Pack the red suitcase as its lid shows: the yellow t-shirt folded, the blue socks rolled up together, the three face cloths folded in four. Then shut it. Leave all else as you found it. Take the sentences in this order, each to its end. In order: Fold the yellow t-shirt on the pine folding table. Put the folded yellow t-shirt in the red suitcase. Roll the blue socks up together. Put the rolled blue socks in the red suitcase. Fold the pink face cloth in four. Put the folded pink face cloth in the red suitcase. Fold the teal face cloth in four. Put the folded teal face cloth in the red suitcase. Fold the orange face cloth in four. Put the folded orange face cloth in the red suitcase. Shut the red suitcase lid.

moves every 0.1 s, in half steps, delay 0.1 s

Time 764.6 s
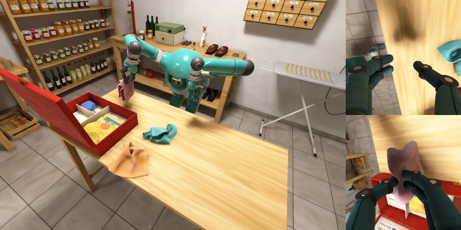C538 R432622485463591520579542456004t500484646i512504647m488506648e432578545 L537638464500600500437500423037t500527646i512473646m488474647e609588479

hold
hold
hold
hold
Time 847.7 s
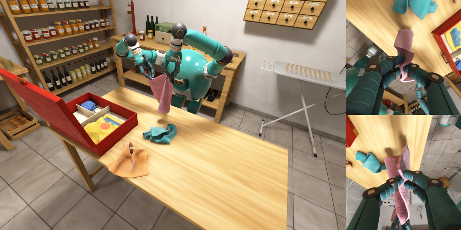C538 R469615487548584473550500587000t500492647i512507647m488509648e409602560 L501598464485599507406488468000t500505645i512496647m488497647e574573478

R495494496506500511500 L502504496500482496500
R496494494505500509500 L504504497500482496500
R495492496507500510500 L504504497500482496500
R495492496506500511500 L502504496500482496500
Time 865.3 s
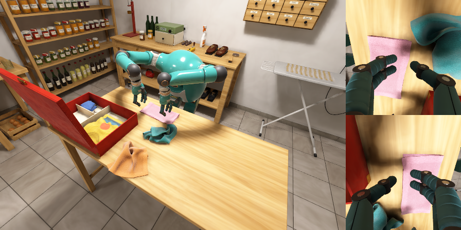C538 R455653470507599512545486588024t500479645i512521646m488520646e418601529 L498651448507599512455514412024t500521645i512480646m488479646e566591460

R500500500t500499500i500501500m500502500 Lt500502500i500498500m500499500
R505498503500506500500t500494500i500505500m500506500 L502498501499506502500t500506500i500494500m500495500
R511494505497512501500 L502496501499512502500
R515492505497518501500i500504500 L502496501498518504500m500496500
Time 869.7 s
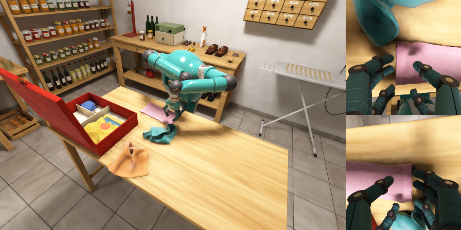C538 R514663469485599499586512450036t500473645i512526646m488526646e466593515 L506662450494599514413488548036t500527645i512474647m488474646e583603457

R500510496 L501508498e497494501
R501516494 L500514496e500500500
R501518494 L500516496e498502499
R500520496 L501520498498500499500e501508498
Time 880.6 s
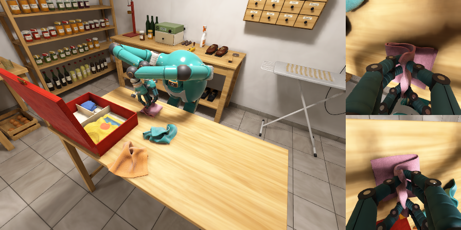C538 R474660490524595478584469456000t500488645i512505648m488506647e403594548 L465658473532594491419532549002t500514645i512495649m488495648e521597471

R515494492504500506500 L512490492504498506500
R517494492504500506500 L514492493504498506500
R518494491504500506500 L515492492504500506500
R520496490504500506500 L518494491504500506500
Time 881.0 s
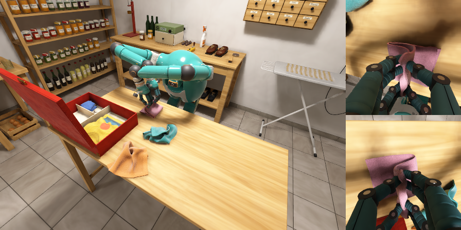C538 R477659488519596480585473454000t500488645i512505648m488506647e406593544 L468656471528596493417528549002t500514645i512495649m488495647e525596469

R520498490504500506500 L518496489504500506500
R520498490504502506500 L518496489504498506500e533492487
R517498492502502505500 L515496492504498506500e527494488
R511500496501500503500 L509498495503500504500e516496494
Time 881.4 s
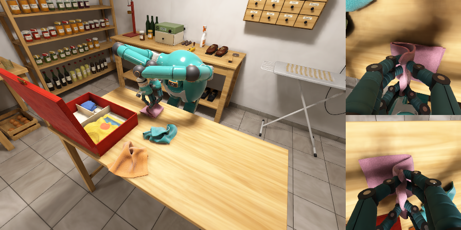C538 R481658486515597482586479453000t500488645i512505648m488506647e412591538 L471655469524597496416523549002t500514645i512495649m488495647e532595466

R504502497 L501502498
R497506501499500497500 L496506500499500497500
R494512504498500495500 L492510503498500495500
R494514504496500494500e483506512 L489512506496500494500
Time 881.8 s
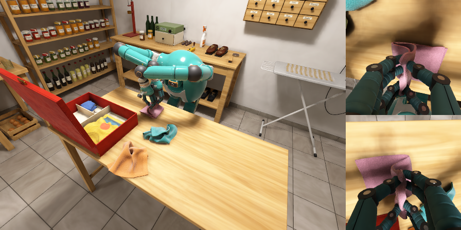C538 R482658485514597483586479453000t500488645i512505648m488506647e413591537 L472655469523597497416521549002t500514645i512495649m488495647e533595465

R494512504496498494500e485504513 L489512506496500494500
R494510504496498494500 L491510505496502494500
R491510505496500494500 L492510503496502494500
R493508506496500494500 L491508505496500494500
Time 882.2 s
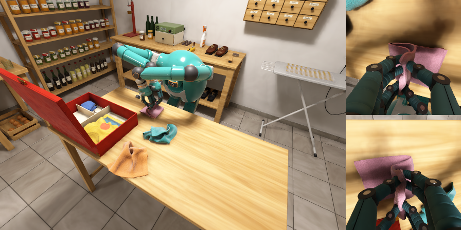C538 R481661486519596480585473454000t500488645i512505648m488506647e409593541 L470658470528596494417527549002t500514645i512495649m488495648e527596468

R493508506497500492500 L491508505496500494500
R491508505497500492500 L491510505496500494500
R491508505496500494500 L489510504496500494500
R491510505496498494500 L491510505496502494500
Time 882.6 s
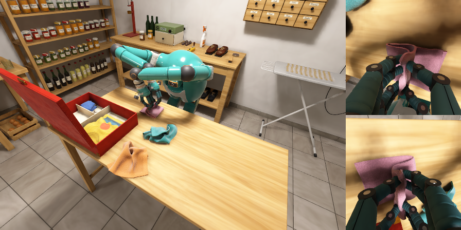C538 R479663487524594477583468455000t500488645i512505648m488506647e405595544 L468660471532594491419532549002t500514645i512495649m488495648e523598470

R491510505496498494500 L491512505496502494500
R491510505496500494500 L491512505496500494500
R491512505496500494500 L490514507496500494500
R493512506496500494500 L491514505496500494500
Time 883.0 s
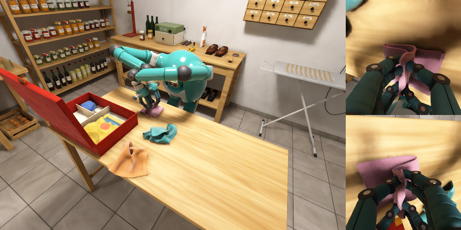C538 R477664488528593475582464457000t500488645i512505648m488506647e402597546 L467662472536593489421537548002t500513645i512495649m488495648e519599472

R493512506496498494500 L491514505496500494500
R494510504498500495500 L492512503498500495500
R496508503500500496500 L495510502499502497500
R497506501499500497500
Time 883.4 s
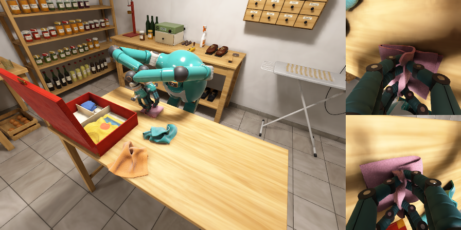C538 R476667489532591473581459458000t500488645i512505648m488506647e399600549 L465665473540591487422541547002t500513645i512495649m488495648e515601475

R500502500 L500502500498500499500
hold
L497500501500500500500
hold
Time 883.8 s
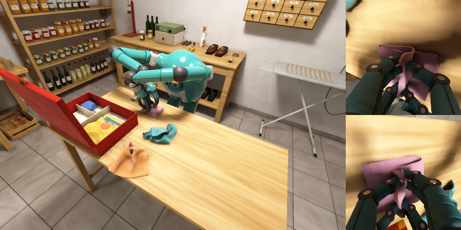C538 R476667489533590473580458458000t500488645i512505648m488506647e398601550 L465666473541590486423543547002t500513645i512495649m488495648e514602475

hold
R500500500 L499496502
R500498500 L497492501
L495492502
L494496504
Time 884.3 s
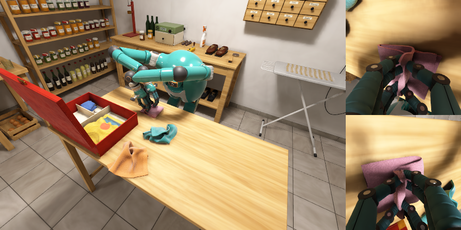C538 R476667489533590473580458458000t500488645i512505648m488506647e398601550 L464665473541590486423542548002t500513645i512495649m488495648e514601475

L496500505
R500502500499500497500 L496504505499500497500e490492513
R500504500 L495506502e486490516
R500504500 L495506502e492490512
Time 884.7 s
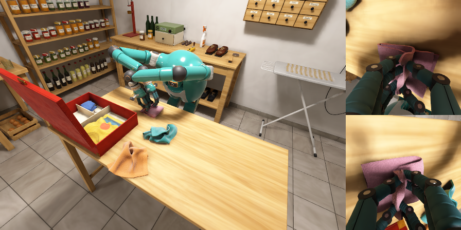C538 R476667489533590472580457458000t500488645i512505648m488506647e398601550 L464665474541590486423543548002t500513645i512495649m488494648e513601477

hold
L500502500498500499500
R500502500
hold
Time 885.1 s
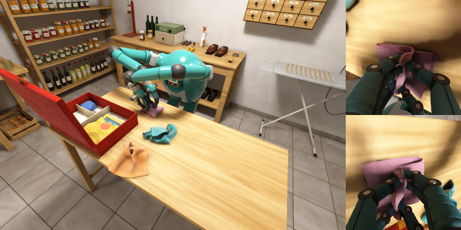C538 R476667489534590472580457458000t500488645i512505648m488506647e398601550 L463666474542590485424544547002t500513645i512495649m488494648e512599479

Ri500477487 Lt500473486
R500500500t500518490i500486491m500486492 L498500499t500481491i500516490m500514492
R497500501t500502498i500503497m500503498 L497498501t500497498i500498496m500497497
R496500503t500490500i500515498m500515499 L496498500t500509501i500485498m500486499
R496500503t500487501i500516499m500516499 L496500500t500512501i500484498m500485499
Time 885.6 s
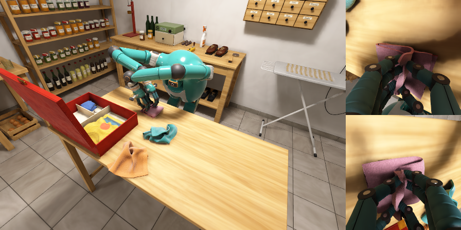C538 R475667489534590472580457458001t500489644i512507647m488507647e398601551 L463666475542589485424544547003t500512644i512493648m488492647e511599479

R497500501t500487501i500515500m500514500 L497500501t500512501i500486499m500486499
R496498500t500494501i500506501m500506501 L496500503t500505500i500494500m500494500
R495498502t500499501m500501501 Lt500501500m500499500
Rt500503500i500498500m500498500 L496500503t500499500i500501501
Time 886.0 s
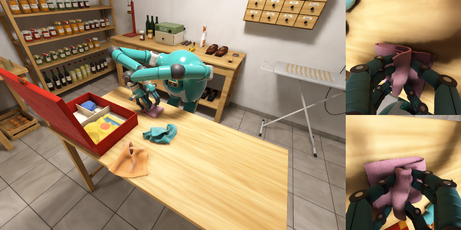C538 R475667490534590472580457458031t500475645i512523646m488523647e397601552 L462665475542589485424544547031t500524645i512477646m488477646e510600480

R496500503t500508498i500495499m500494499
R496500503t500510497i500492498m500492498 L497498501t500499500
R496500503t500506498i500495499m500495499 L497498501
R496498503t500502500 L496498503
